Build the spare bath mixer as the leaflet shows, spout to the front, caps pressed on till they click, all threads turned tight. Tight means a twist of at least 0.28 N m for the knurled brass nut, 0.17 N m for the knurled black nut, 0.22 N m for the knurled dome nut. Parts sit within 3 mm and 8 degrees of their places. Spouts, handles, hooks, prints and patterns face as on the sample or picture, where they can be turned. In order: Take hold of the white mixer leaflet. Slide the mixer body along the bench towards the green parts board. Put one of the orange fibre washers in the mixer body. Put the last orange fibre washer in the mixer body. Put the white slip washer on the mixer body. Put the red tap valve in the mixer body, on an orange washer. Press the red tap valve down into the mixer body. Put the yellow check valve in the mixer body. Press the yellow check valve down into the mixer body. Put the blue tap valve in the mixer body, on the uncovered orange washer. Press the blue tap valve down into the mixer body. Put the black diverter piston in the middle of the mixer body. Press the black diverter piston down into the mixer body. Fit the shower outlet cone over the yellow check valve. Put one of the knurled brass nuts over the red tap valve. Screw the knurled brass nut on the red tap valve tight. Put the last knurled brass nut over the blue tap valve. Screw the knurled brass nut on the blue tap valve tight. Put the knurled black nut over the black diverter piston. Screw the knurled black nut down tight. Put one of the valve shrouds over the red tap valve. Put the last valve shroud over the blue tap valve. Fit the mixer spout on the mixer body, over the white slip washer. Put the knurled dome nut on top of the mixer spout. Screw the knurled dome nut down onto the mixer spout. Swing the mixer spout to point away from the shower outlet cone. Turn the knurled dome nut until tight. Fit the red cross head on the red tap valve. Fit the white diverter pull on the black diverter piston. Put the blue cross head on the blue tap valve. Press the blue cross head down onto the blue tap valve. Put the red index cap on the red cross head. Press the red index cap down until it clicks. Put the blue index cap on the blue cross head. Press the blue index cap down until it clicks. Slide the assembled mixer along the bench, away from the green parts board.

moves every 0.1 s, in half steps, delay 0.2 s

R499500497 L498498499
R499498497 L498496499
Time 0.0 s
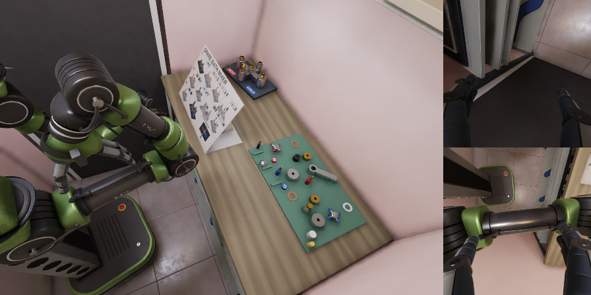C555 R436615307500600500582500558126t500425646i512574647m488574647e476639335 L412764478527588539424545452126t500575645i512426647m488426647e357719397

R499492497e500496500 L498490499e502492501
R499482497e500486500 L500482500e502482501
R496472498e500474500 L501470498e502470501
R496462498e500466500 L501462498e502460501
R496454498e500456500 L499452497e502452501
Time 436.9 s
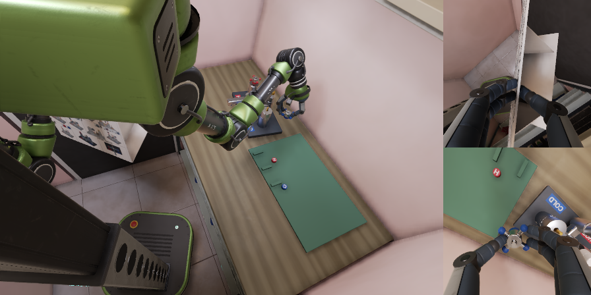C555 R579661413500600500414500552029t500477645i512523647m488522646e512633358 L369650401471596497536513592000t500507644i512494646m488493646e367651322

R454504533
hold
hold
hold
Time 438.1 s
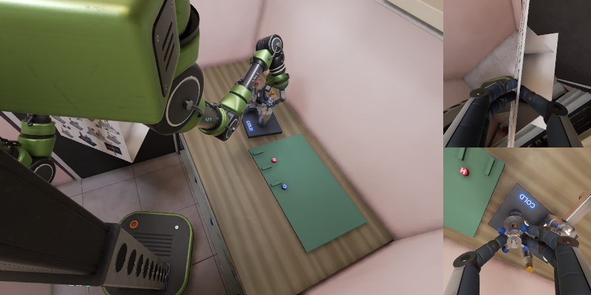C555 R564661426499600501416499554029t500477645i512523647m488522646e507631364 L369650401471596497536513592000t500507644i512494646m488493646e367651322

R497522498
hold
hold
hold
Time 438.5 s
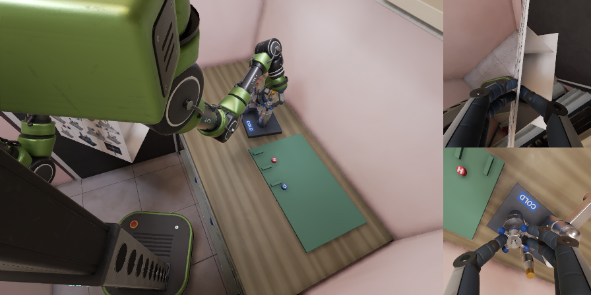C555 R564664425499600501416499554029t500477645i512523647m488522646e506632363 L369650401471596497536513592000t500507644i512494646m488493646e367651322

R500510497499500502500t500521492i500481493m500484494
R500518497t500527488i500476491m500479492
R500524497500500503500t500528487i500475490m500478491
R500530497502500504500
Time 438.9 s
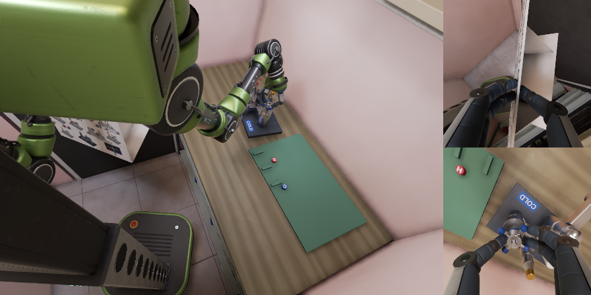C555 R564665425499600501416499554028t500477644i512523646m488522646e506632363 L369650401471596497536513592000t500507644i512494646m488493646e367651322

R500530497503500507500t500527488i500474490
R500534497
R500534497t500527488i500475491m500479492
Ri500485494m500487495
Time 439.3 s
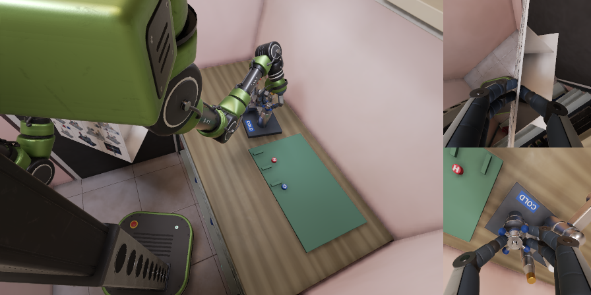C555 R564667425497600502416497554023t500479643i512521646m488518645e507632363 L369650401471596498536513592000t500507644i512494646m488493646e367651322

Ri500490497m500487496 Lt500476486i500523487m500524486
hold
hold
hold
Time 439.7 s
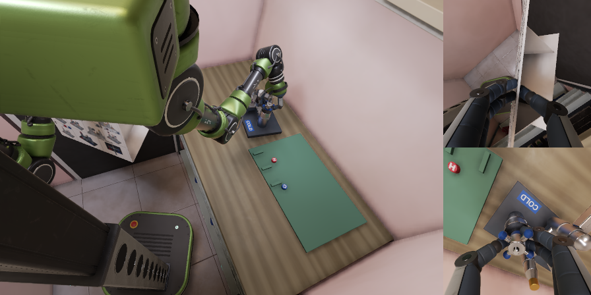C555 R564670425496600502416496554014t500483642i512513643m488515643e507633362 L369650401471596498536513592000t500507644i512494646m488493646e367651322

R497506498t500512495i500495498m500493498
R497504498t500499500i500499500m500499500
Rt500498500i500501500m500501500
R497504498498500499500t500498500i500502500m500502500
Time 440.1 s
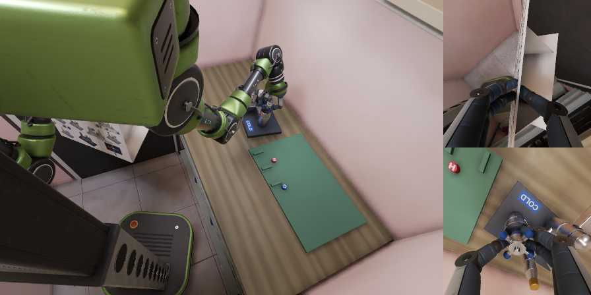C555 R565670425496600502416496554016t500482642i512514644m488516644e507633362 L369650401471596498536513592000t500507644i512494646m488493646e367651322

Rt500498500i500504500m500504500
Rt500495501i500509501m500506501
Rt500492502i500510502m500508502
Ri500509502m500507502
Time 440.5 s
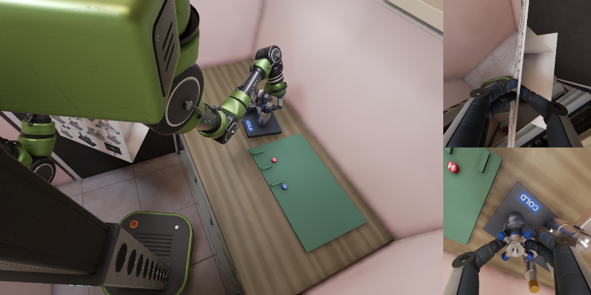C555 R564670425496600501416496554022t500479643i512517644m488519644e506633362 L369650401471596497536513592000t500507644i512494646m488493646e367651322

R500496497t500496502m500505502
R500494497i500503501m500503501
R500480497t500499501i500502501m500502501
R500462497500500497500
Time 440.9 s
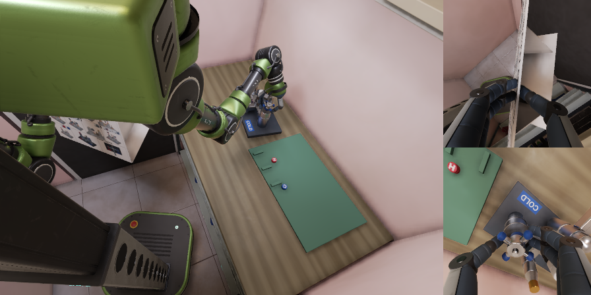C555 R564670425497600501416497554038t500471645i512527646m488526646e506633362 L369650401471596497536513592000t500507644i512494646m488493646e367651322

R498446499498500496500m500501500
R497440500499500494500
R493444503498500496500
R491454506498500496500
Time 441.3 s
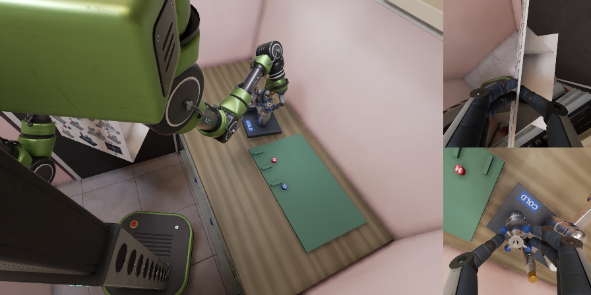C555 R564665425498600500416498554041t500471646i512529647m488528647e507632363 L369650401471596497536513592000t500507644i512494646m488493646e367651322

R491472506
hold
hold
Rt500503500i500496500m500497500
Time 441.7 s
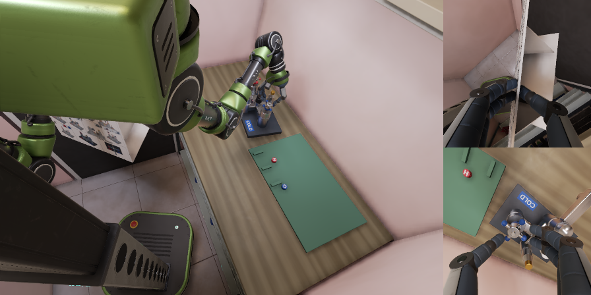C555 R563658426500600499416500554041t500471646i512529647m488528646e507631366 L369650401471596497536513592000t500507644i512494646m488493646e367651322

Rt500507498i500495499m500495499
Rt500503500i500497500m500497500
Rt500507498i500494498m500495499
Rt500499501i500501500m500500501
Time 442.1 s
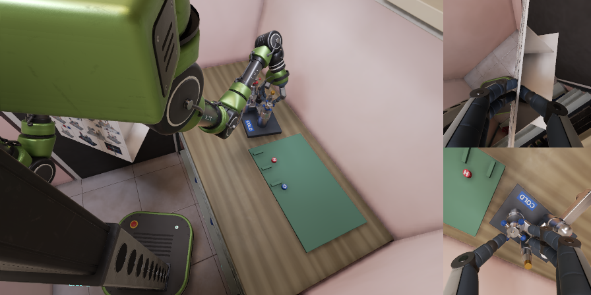C555 R563658426500600499416500554033t500475645i512525646m488525646e507630366 L369650401471596497536513592000t500507644i512494646m488493646e367651322

Rt500498501i500501501
Ri500502501
Rm500501500
hold
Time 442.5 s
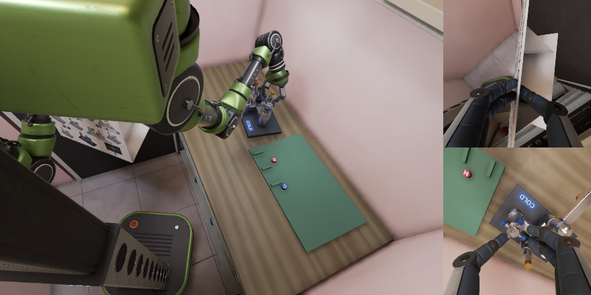C555 R563658426500600499416500554032t500475645i512525647m488524647e507630366 L369650401471596497536513592000t500507644i512494646m488493646e367651322

hold
R492494504t500505500i500495500m500495500
R487492508503500500500
R487494508t500505500i500495500m500495500
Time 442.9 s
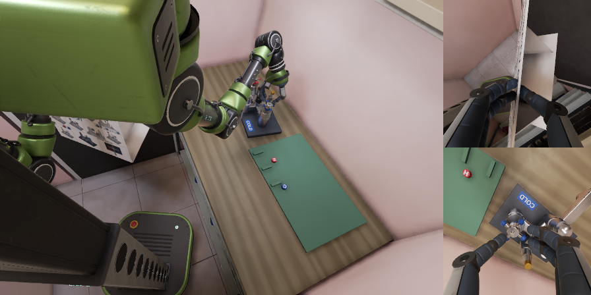C555 R563658426500600499416500554033t500475646i512525647m488525647e507630366 L369650401471596497536513592000t500507644i512494646m488493646e367651322

R492500504t500507497i500494498m500494498
R496510499t500501500i500499500m500499500
R497518498
R494522498i500501501m500501501
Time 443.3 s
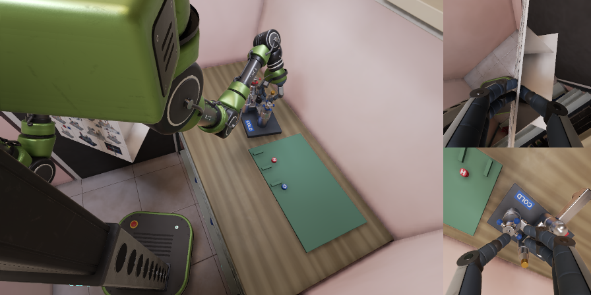C555 R562658428500600500416500554019t500482644i512518646m488518646e506630366 L369650401471596497536513592000t500507644i512494646m488493646e367651322

R493520500
R493522500
R494530498
R498530496
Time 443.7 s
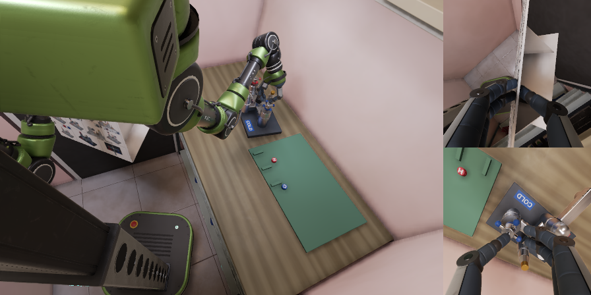C555 R562659428501600501416500554022t500480645i512519647m488519647e506631366 L369650401471596498536513592000t500507644i512494646m488493646e367651322

R501528496
R500528497499500504500
Rt500499502
R497526498
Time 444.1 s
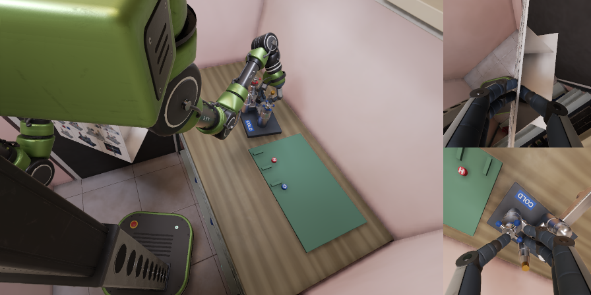C555 R562660427502600500416502554021t500481644i512519647m488519647e505631366 L369650401471596498536513592000t500507644i512494646m488493646e367651322

Rt500498503
Rt500497503
hold
R497530498t500497503
R497534498t500496504
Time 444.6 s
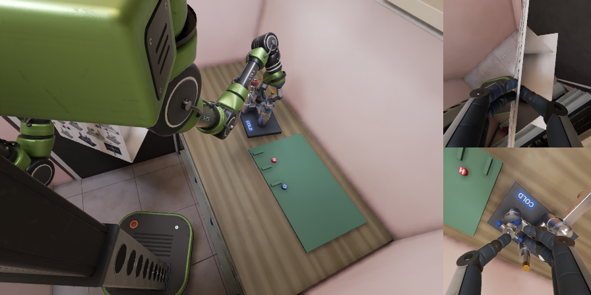C555 R562660428502600500416502554020t500482644i512519647m488519647e506631366 L369650401471596498536513592000t500507644i512494646m488493646e367651322

R497536498
R493536500
Rt500495503
Rt500494503
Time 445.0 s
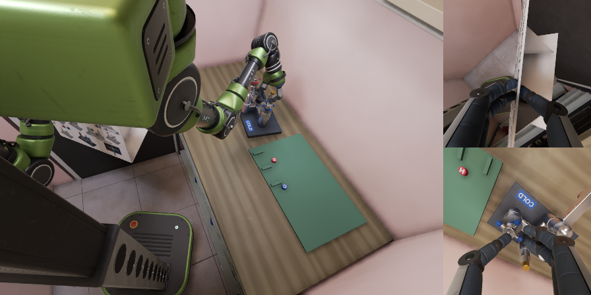C555 R562660428503600500416502554019t500483645i512519647m488519647e506631366 L368650401472596498536513592000t500507644i512494646m488493646e367651322

hold
Rt500494503
Rt500494502
hold
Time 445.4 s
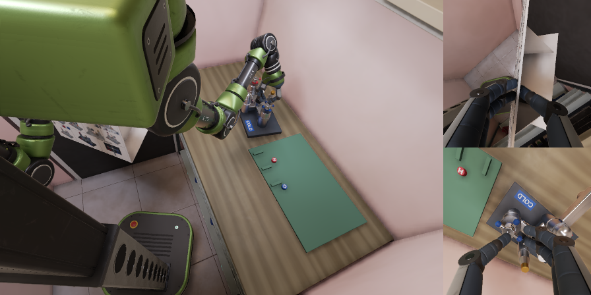C555 R561661428503600500416502554020t500482646i512519647m488519647e505631366 L368650401471596498536513592000t500507644i512494646m488493646e367651322

R498526499t500494502
R500504497
R503482490501498506500t500490503i500504500m500504500
R517472463501490506500t500489502
R531468429502480504500t500495500
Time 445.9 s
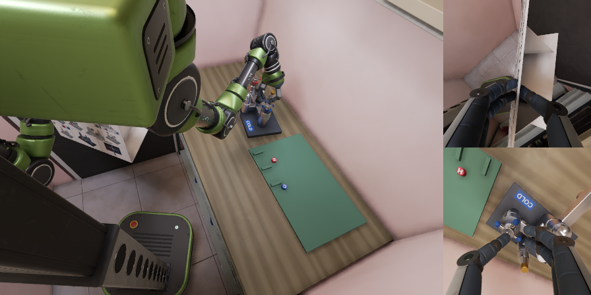C555 R561661428502600500416502554022t500480646i512519647m488519647e505631366 L368650401471596498536513592000t500507644i512494646m488493646e367651322

R539484398502472501500t500502498
R540504383502470501500t500505498
R537532384500470500500
R532554390500470500500
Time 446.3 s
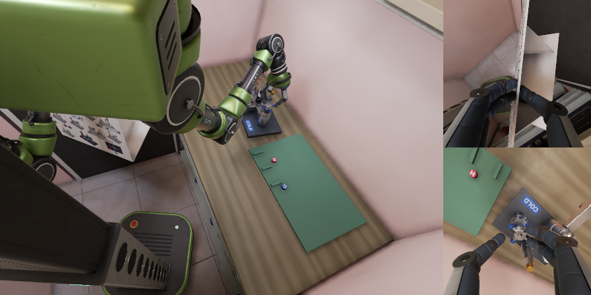C555 R566657417500600500411500545032t500473646i512523647m488523647e506636357 L369650401471596497536513592000t500507644i512494646m488493646e367651322

R528570397500470500500
R523578400500472500500
R519582402501472498500
R513586403501474498500
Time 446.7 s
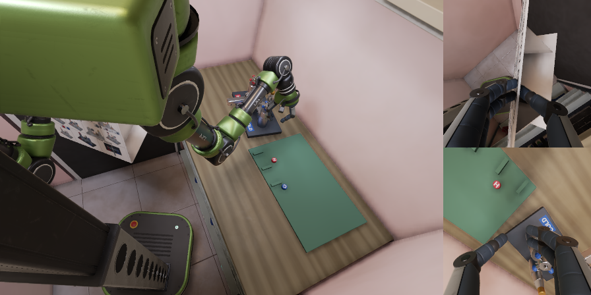C555 R571664401499600500405499530030t500476646i512523647m488523647e503642346 L369650401471596497536513592000t500507644i512494646m488493646e367651322

R508588407501474498500
R506588413500476500500
R504578426498478499500
R502564442498484499500
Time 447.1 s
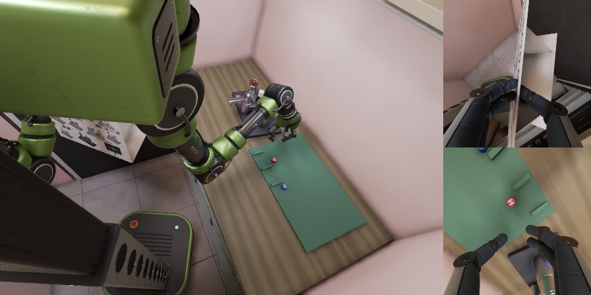C555 R574679385499600501401499515030t500476646i512523647m488523647e496648332 L369650401471596497536513592000t500507644i512494646m488493646e367651322

R499540464501490498500
hold
hold
hold
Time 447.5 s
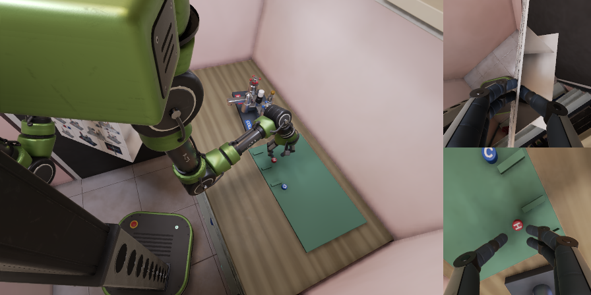C555 R575690375499600500400499505030t500476646i512523647m488523647e490650325 L369650401471596497536513592000t500507644i512494646m488493646e367651322

R500498497
hold
hold
hold
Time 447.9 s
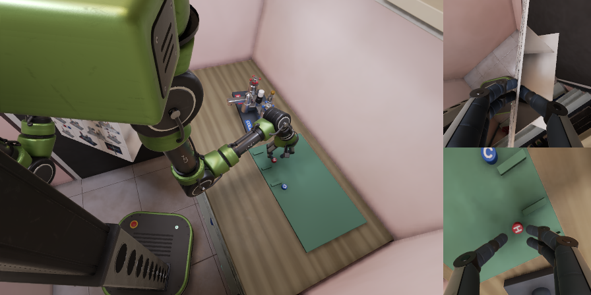C555 R575691374500600501400500504030t500476646i512523647m488523647e489650324 L369650401471596497536513592000t500507644i512494646m488493646e367651322

hold
hold
hold
hold
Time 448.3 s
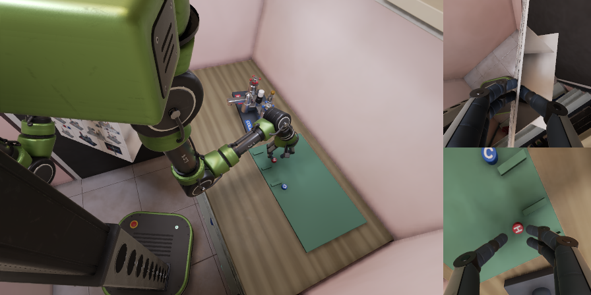C555 R575691374500600501400500504030t500476646i512523647m488523647e489650324 L369650401471596497536513592000t500507644i512494646m488493646e367651322

R498510496498500499500
R498520496498498499500
R498532496
R498536496
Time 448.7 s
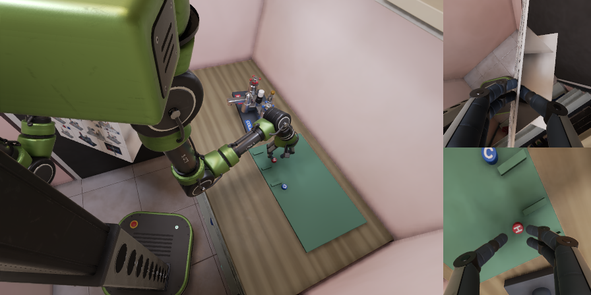C555 R575691374500600500400500504030t500476646i512523647m488523647e489650324 L369650401471596497536513592000t500507644i512494646m488493646e367651322

R498534496
R498526499
R498516499
hold
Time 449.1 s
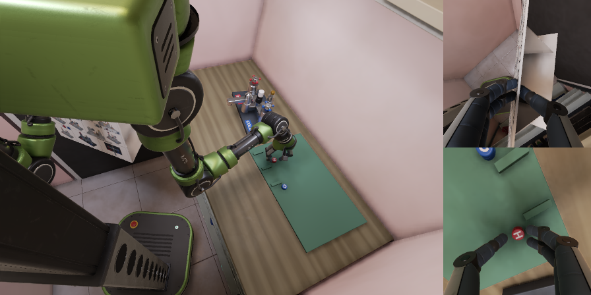C555 R575697374500600500400500503030t500476646i512523647m488523647e488650323 L369650401471596497536513592000t500507644i512494646m488493646e367651322

hold
Rt500504500i500495500m500495500
Rt500505500
Rt500505500i500494500m500494500
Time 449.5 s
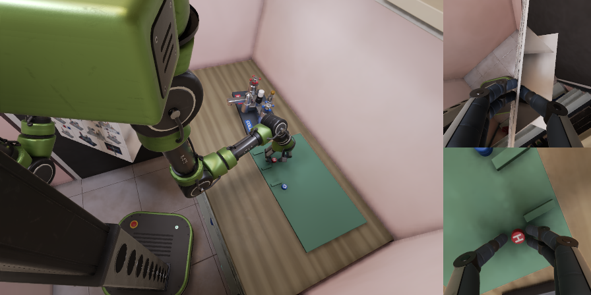C555 R575699374500600500400500503030t500476646i512523647m488523647e488650323 L369650401471596498536513592000t500507644i512494646m488493646e367651322

Rt500505500i500494500m500494500
Rt500505500i500494500m500493500
Rt500505500i500494500m500493499
Rt500500499i500499500m500492499
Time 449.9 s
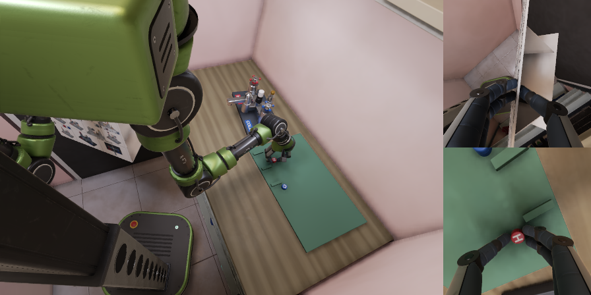C555 R574699374500600500400500503021t500481646i512517647m488521647e488650323 L369650401471596497536513592000t500507644i512494646m488493646e367651322

Rt500499499i500500499m500492499
Rt500504499i500495498m500498499
Rt500509498i500492498m500497499
Rt500513496i500490497m500493497
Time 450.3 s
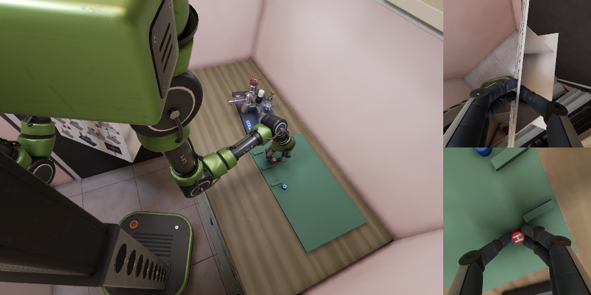C555 R575699374500600500400500503017t500482646i512516647m488515647e488650323 L369650401471596497536513592000t500507644i512494646m488493646e367651322

Rt500513495i500490497m500491497
hold
Rm500491497
Rt500511496i500490496
